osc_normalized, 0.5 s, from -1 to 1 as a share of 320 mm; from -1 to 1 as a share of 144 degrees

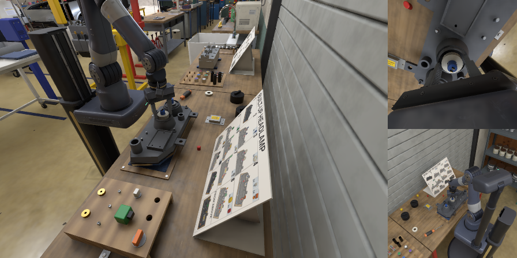R 359 -102 988, 0 0 -100, -74 -68 0, 56. Base. Camera 649 -701 1417, -20 76 -63, 97 23 -3

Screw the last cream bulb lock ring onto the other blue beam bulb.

[0.004, 0.009, 0.058, 0.000, 0.000, 0.002, -0.05, 0.000, 0.000, 0.000]
